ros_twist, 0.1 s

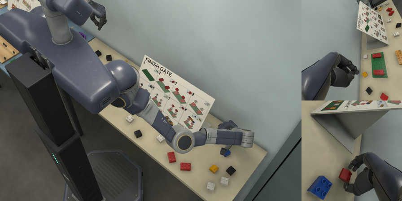R 476 -486 30, 34 -7 -94, 20 98 0, 41, tips 15 19 125, 24 75 125, 6 74 125, -10 40 66, -21 39 59. L 404 316 311, 0 0 -100, -50 87 0, 0, tips 16 -53 118, 28 -50 125, 5 -44 120, -10 -41 60, -22 -41 54. Base. Camera -324 -727 1328, 44 41 -80, 68 -74 -1

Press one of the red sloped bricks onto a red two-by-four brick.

right_twist: {linear: {x: 0.000, y: 0.000, z: -0.041}, angular: {x: 0.00, y: 0.00, z: 0.00}}
right_gripper: {position: 0.031}
right_thumb: {thumb_x: 0.001, thumb_y: 0.013, thumb_z: 0.000}
right_index: {index_x: 0.000, index_y: 0.000, index_z: 0.000}
right_middle: {middle_x: 0.000, middle_y: -0.009, middle_z: 0.000}
right_ring: {ring_x: 0.000, ring_y: 0.000, ring_z: 0.000}
right_little: {little_x: 0.000, little_y: 0.000, little_z: 0.000}
left_twist: {linear: {x: 0.000, y: 0.000, z: 0.000}, angular: {x: 0.00, y: 0.00, z: 0.00}}
left_gripper: {position: 0.000}
left_thumb: {thumb_x: 0.000, thumb_y: 0.000, thumb_z: 0.000}
left_index: {index_x: 0.000, index_y: 0.000, index_z: 0.000}
left_middle: {middle_x: 0.000, middle_y: 0.000, middle_z: 0.000}
left_ring: {ring_x: 0.000, ring_y: 0.000, ring_z: 0.000}
left_little: {little_x: 0.000, little_y: 0.000, little_z: 0.000}
cmd_vel: {linear: {x: 0.000, y: 0.000}, angular: {z: 0.00}}
